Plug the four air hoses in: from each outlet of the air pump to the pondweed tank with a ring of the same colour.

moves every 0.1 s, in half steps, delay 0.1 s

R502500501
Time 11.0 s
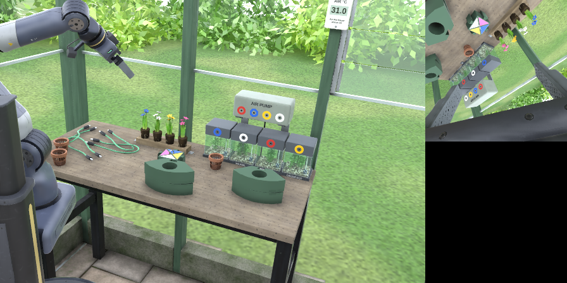C524 R434583564539573556434480573110e329561524

B499497498
B496490492
B491479484
B486468477
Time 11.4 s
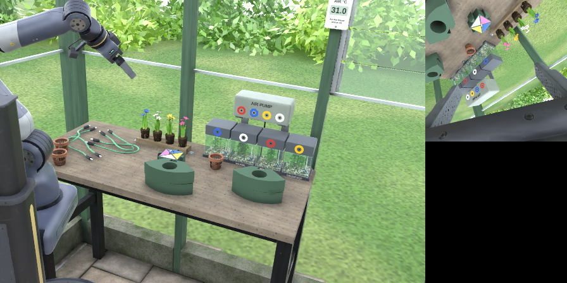C524 R439583562541573555436480574110e334561523

B482459470
B479453465
B476447459
B475443456
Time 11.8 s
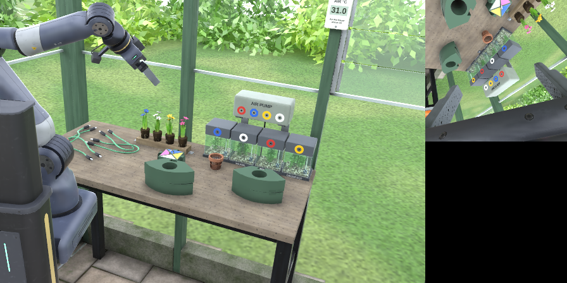C524 R464583546546573550444480581110e355561519

B473440454
B473440454
B473441455
B475444458
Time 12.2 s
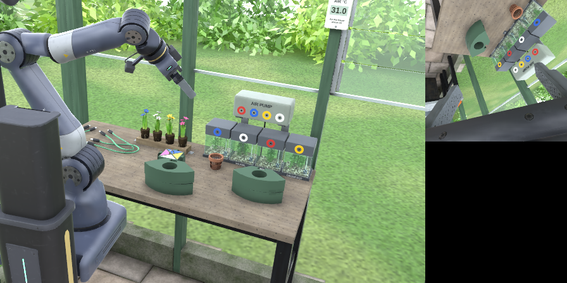C524 R494583521552573543456480587110e383561509

B477449461
B480455465
B483462471
B488471479
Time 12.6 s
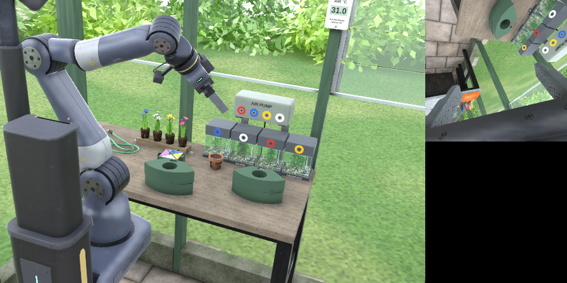C524 R515583499557573538465480592110e402561500

B493482487
B497492494
hold
hold
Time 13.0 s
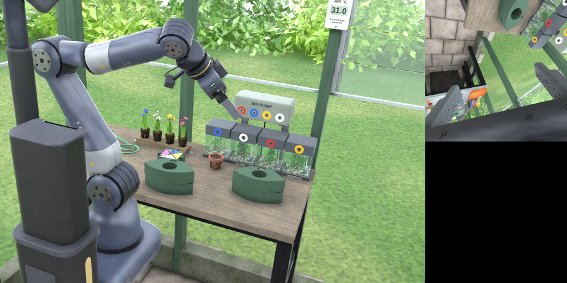C524 R519583494557573536468480592110e407561497

hold
hold
R501502510497492498460
R500504521490480497460
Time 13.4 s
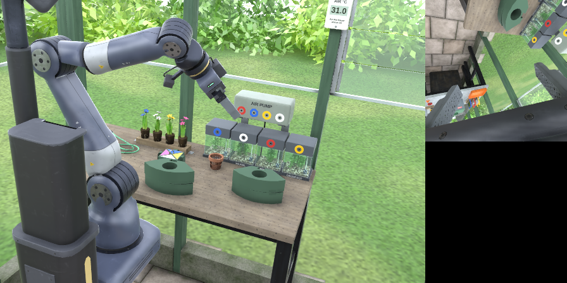C524 R519583495557573537465481592108e407561497

R499508534485468494460
R497510545481458489460
R496510551479454488460
R496508551481456489460
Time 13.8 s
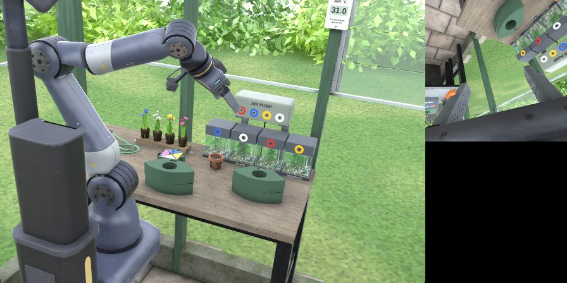C524 R518585504551575542440496580072e407560491

R498504531490472494460
R501500510497490498466
hold
hold
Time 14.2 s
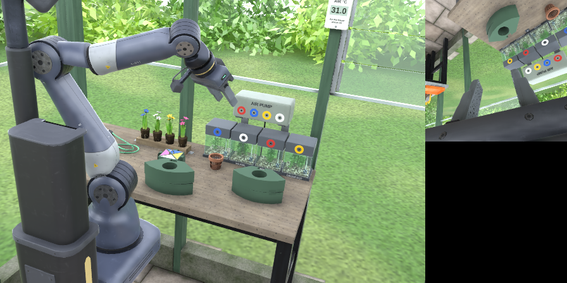C524 R518586508548576545430502571036e408559489

hold
hold
R513500498495494497500
R529498494488484493500
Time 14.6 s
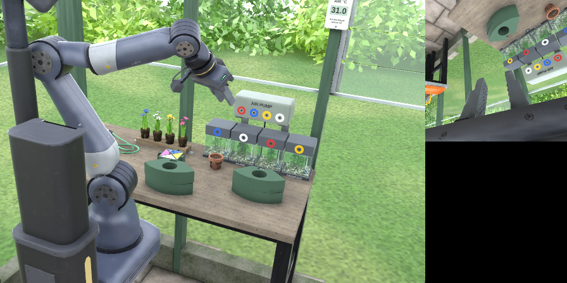C524 R519585508548576544429503570029e409559489

R549498491480474486500
R563496490475466483500
R569496496472458481500
R565498507472456481500
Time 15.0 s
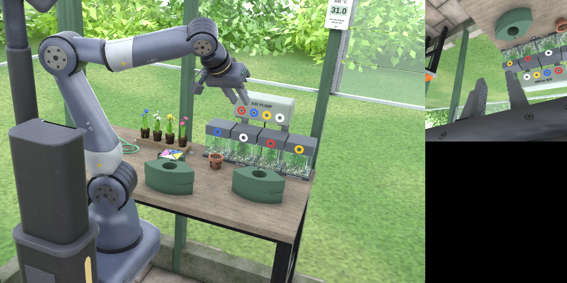C524 R531585506546578543416523549029e421555487

R554498531476452482500
R542498552479450484500
R532500569481450485500
R522502577481448485500
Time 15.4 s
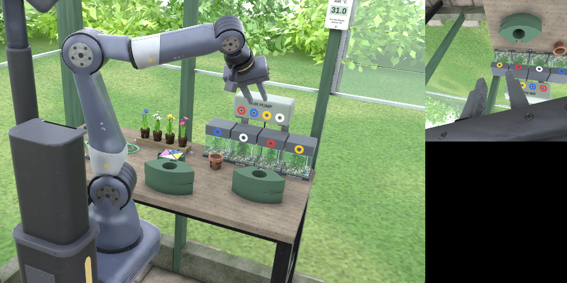C524 R541585516539580545409539510029e434552485

R513504581484448484500
R506506582486446485500
R495508578486448485500
R482510575487446483500
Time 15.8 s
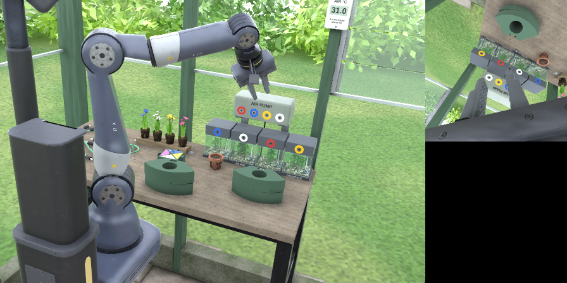C524 R542586534530582549418548470029e443552485

R466512571488446484500
R456516565488448484500
R446520559489448482500
R436520555489446482500
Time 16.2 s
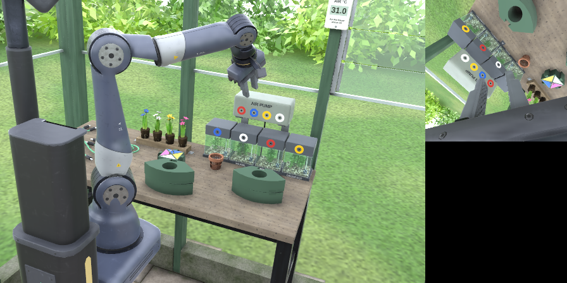C524 R533590548520583551443553437029e443552485

R431522555491446483500
R429524556491446483500
R427526555494446483500
R426526557494448483500
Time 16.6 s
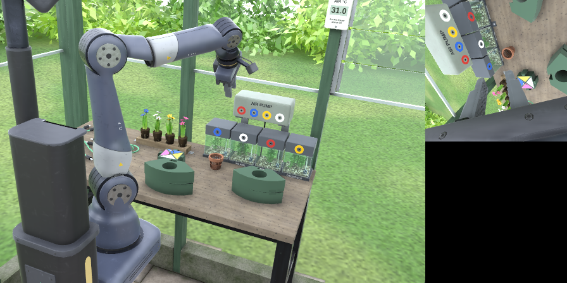C524 R517595560510585552481553417029e441552483

R426526557494448483500
R425528558494446483500
R425530558496446484500
R421530561497446482500
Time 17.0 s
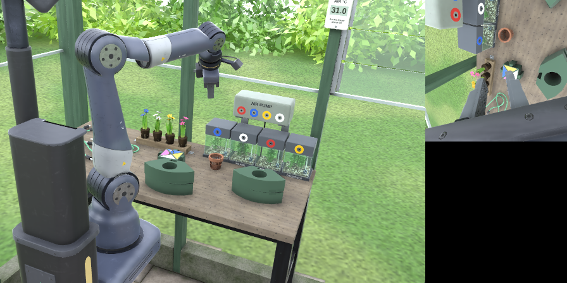C524 R501601573501586550522549416029e441552483

R418532562498446483500
R420532563498446483500
R419536564498446483500
R417536563500446484500
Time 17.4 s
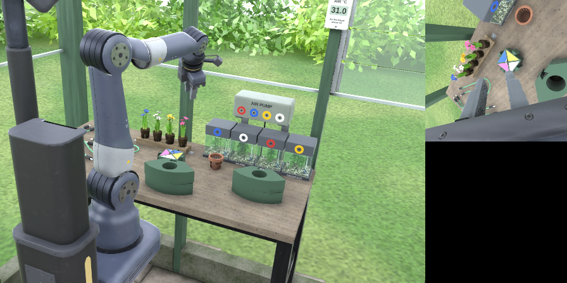C524 R483609586493588548560541432029e444552486

R417538563500448484500
R420536563500448484500
R417538563502448485500
R420540563504450486500
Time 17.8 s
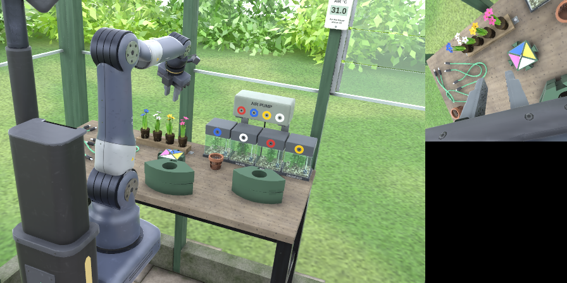C524 R465617600486589543587532461029e447552495

R419540564504450486500
R420542563504450486500
R420542563504450486500
R421542561504452486500
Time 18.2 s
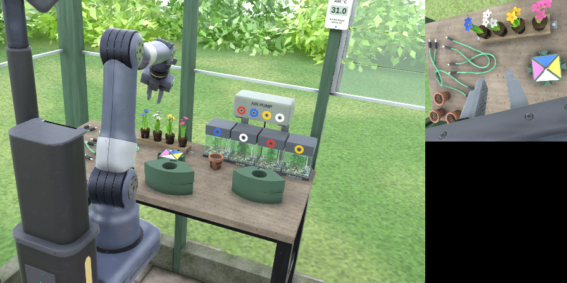C524 R447626614481590539598522497029e447555509

R420544563505452487500
R424544560504454489500
R425544558504454489500
R422546559507454488500
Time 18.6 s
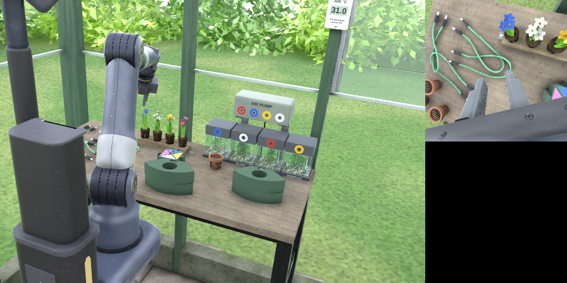C524 R430636627477591533594512533029e444561525

R422546559507454488500
R422548559506454490500
R425548558508456491500
R425548558508458491500
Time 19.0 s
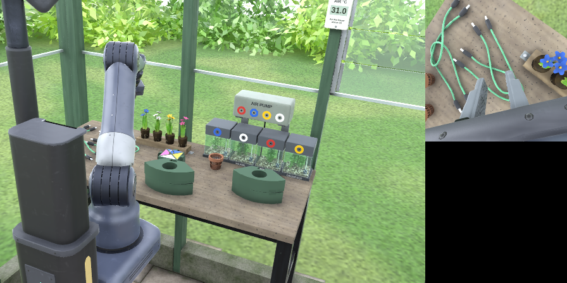C524 R413647640474592529578503563029e438571542

R425550558504462493500
R426552557502470497500
R431554552501480498500
R439554546498488499500
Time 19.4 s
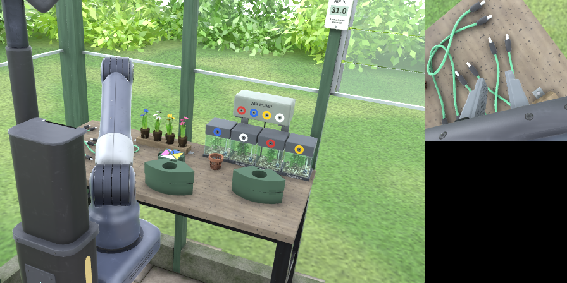C524 R397659653471593524561499579029e430588557

R455546534
R474532522498500499500
R486514508
R496504502
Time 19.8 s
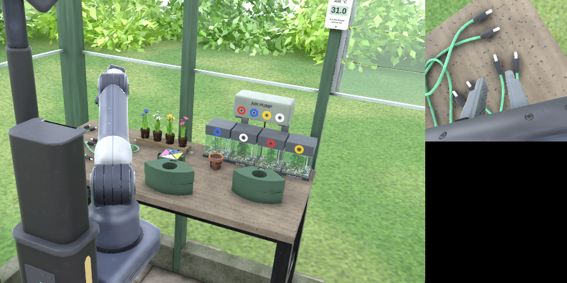C524 R389667658472594521559500580029e426600564

hold
hold
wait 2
R502496497
R503494495
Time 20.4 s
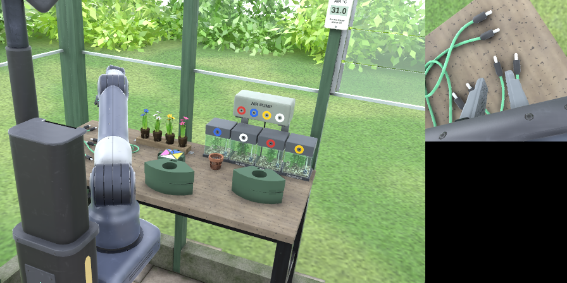C524 R390667658472593521560500580029e426600564

hold
hold
hold
R504512498503500506500
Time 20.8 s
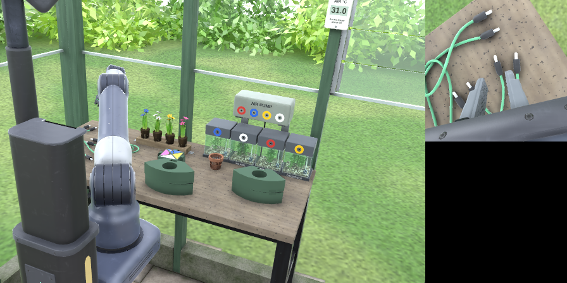C524 R390666658472593521560500580029e426599564

R505526496506500510500
R506538497509500512500
R503544499511500513500
R499544502507500511500
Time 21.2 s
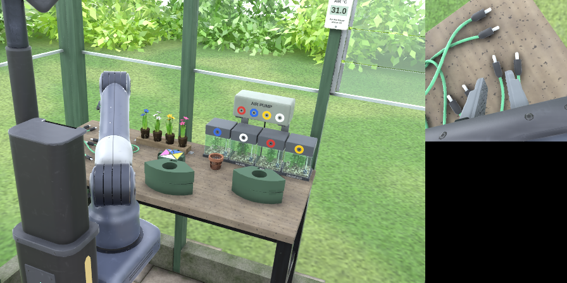C524 R391675658464589527559500580029e429597563

R494538503
R490532506
R487528506
R489526507
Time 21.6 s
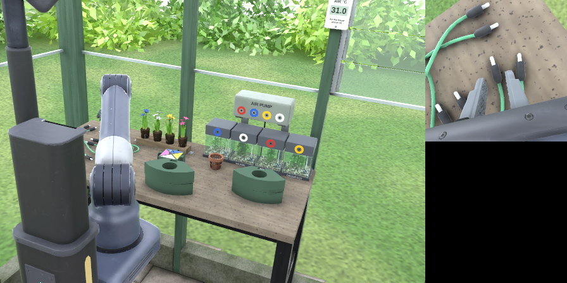C524 R388682660462588528559501580029e428601565

R490520506
R495510501
R498502499
hold
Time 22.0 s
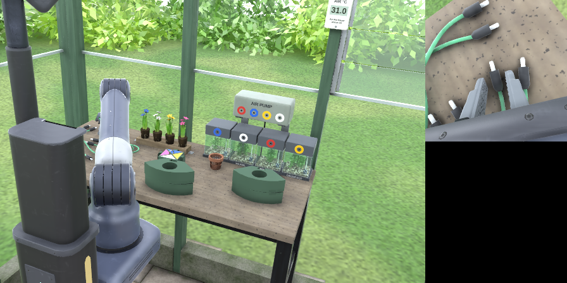C524 R387686661462588528559501580029e427604566

hold
R501500498503500502500
R500500500504500505500
R499500502504500505500
hold
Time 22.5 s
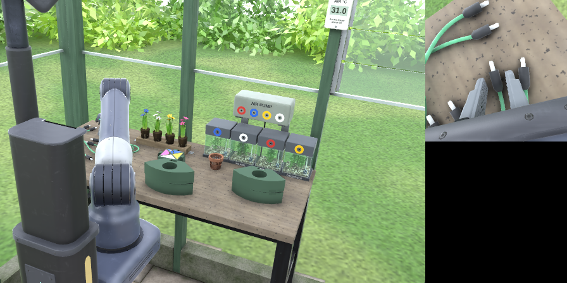C524 R387686661460587529559500580029e427604566

R501500498502500501500
hold
hold
R501500498500500500471
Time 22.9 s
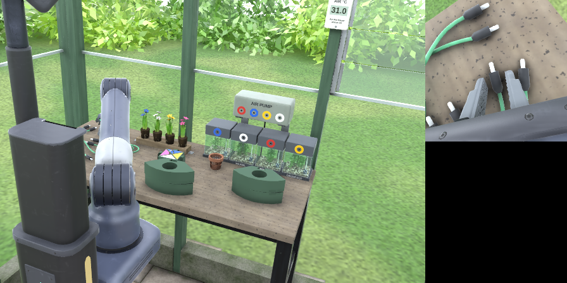C524 R387686661459586530559500580030e427604566

hold
hold
hold
hold
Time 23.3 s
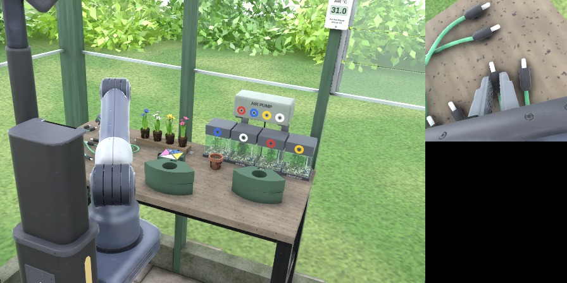C524 R387686661459586530559500581013e427604566

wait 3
R501498498
R501482498
R500462496
R501434482499506497500
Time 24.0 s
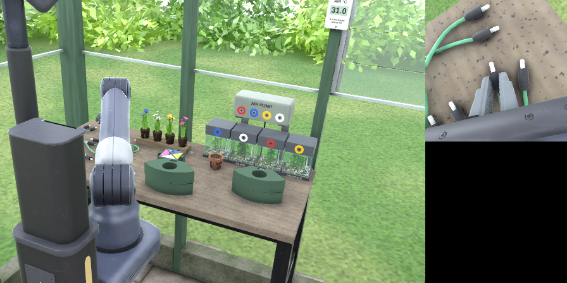C524 R387683661459586530559500580012e427602565

R502416464496514495500
R503408451492522493500
R502408444491526492500
R507410439491528492500
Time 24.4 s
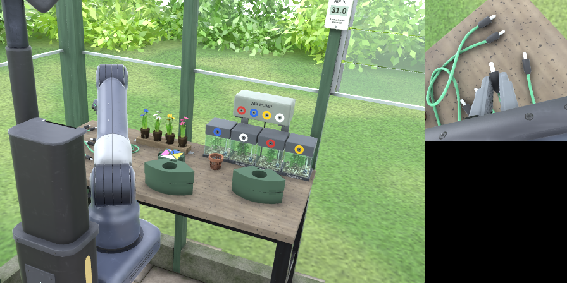C524 R387664652468589532571500571012e426586555

R514412436491530492500
R530420432492536493500
R545428429491540495500
R564442428495542497500
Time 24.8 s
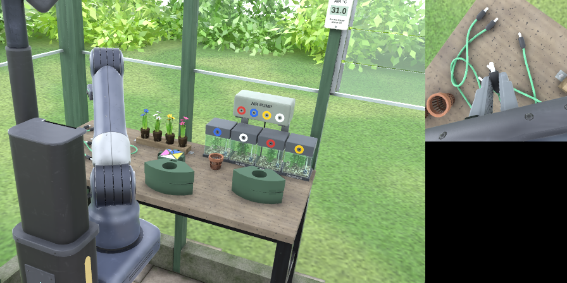C524 R393647638481592533587500550012e428571540

R578458432495544497500
R588472435496546500500
R592480440497546501500
R597484440500544500500
